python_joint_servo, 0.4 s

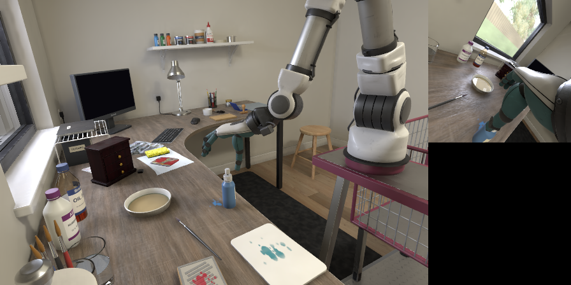R joints -13 18 -20 143 55 -39 -16, 725 -255 936, 21 -26 -94, 62 -71 33, 90, tips 15 -6 124, 21 100 125, 4 99 125, -12 100 122. Camera 1021 366 1224, -39 -86 -32, -90 43 -7
arm.servo_j([-0.232, 0.316, -0.356, 2.491, 0.962, -0.674, -0.283])
arm.gripper.move(0.090)
arm.move_thumb(0.015, -0.006, 0.124)
arm.move_index(0.021, 0.100, 0.125)
arm.move_middle(0.004, 0.099, 0.125)
arm.move_ring(-0.012, 0.100, 0.122)

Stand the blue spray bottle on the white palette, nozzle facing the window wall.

arm.servo_j([-0.336, 0.353, -0.304, 2.492, 1.543, -0.853, 0.035])
arm.move_ring(-0.013, 0.100, 0.122)
